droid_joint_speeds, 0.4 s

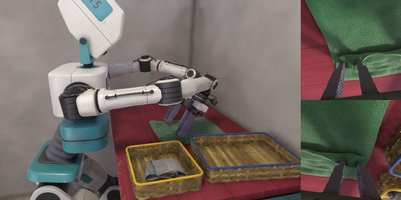R joints 98 11 -102 58 -58 107 -137, 455 -91 39, -48 -4 -88, 9 -100 0, 28. L joints 101 14 -106 64 128 -101 53, 442 77 39, -48 -4 -88, 8 -100 0, 28. Torso joints 202. Base. Camera 196 -957 474, 14 94 -30, 99 -14 0

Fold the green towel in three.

[0.12, 0.04, 0.03, 0.06, -0.11, -0.09, 0.00, 0.65, 0.13, 0.04, 0.03, 0.05, -0.13, 0.06, 0.01, 0.66, 0.000, 0.000, 0.000, 0.000]
